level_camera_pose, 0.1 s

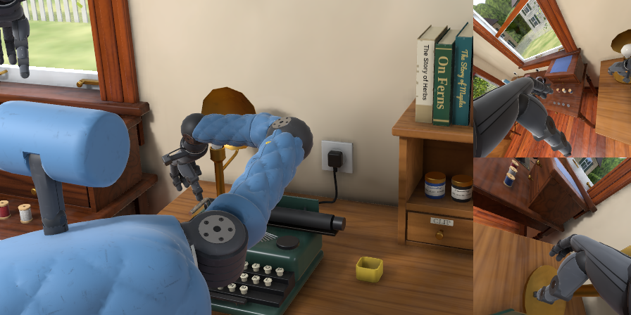R -167 803 1766, 15 98 8, -50 0 86, 71, tips 16 3 124, 28 90 125, 6 91 125, -13 40 67. L -433 376 1448, 0 100 0, 34 0 -94, 96, tips 17 13 122, 29 -106 123, 6 -107 125, -18 -107 121. Camera 911, -2 38 92, 100 6 0
R458701692515598508450500586071t500500500i500500500m500500500r500500500 L392594612500600500534500406096t500500500i500500500m500500500r500500500

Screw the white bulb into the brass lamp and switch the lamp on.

R459709692515598509449500586072i500499500
